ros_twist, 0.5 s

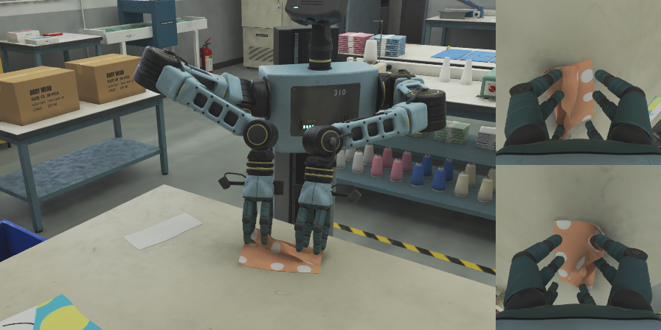R 457 -255 41, 32 -10 -94, -90 29 -33, 45, tips 19 -30 131, 19 31 131, -19 31 131, -19 -31 131. L 518 -150 42, 33 -17 -93, 81 -45 37, 46, tips 18 31 131, 19 -31 131, -19 -31 131, -19 31 131. Camera 1412 -423 593, -92 14 -37, 16 99 -2

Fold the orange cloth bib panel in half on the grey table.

right_twist: {linear: {x: 0.004, y: 0.000, z: 0.003}, angular: {x: -0.03, y: -0.09, z: -0.01}}
right_gripper: {position: 0.045}
right_thumb: {thumb_x: 0.000, thumb_y: 0.000, thumb_z: 0.000}
right_index: {index_x: 0.000, index_y: 0.000, index_z: 0.000}
right_middle: {middle_x: 0.000, middle_y: 0.000, middle_z: 0.000}
right_ring: {ring_x: 0.000, ring_y: 0.000, ring_z: 0.000}
left_twist: {linear: {x: 0.002, y: -0.002, z: 0.005}, angular: {x: -0.04, y: -0.06, z: 0.02}}
left_gripper: {position: 0.045}
left_thumb: {thumb_x: 0.000, thumb_y: 0.000, thumb_z: 0.000}
left_index: {index_x: 0.000, index_y: 0.000, index_z: 0.000}
left_middle: {middle_x: 0.000, middle_y: 0.000, middle_z: 0.000}
left_ring: {ring_x: 0.000, ring_y: 0.000, ring_z: 0.000}
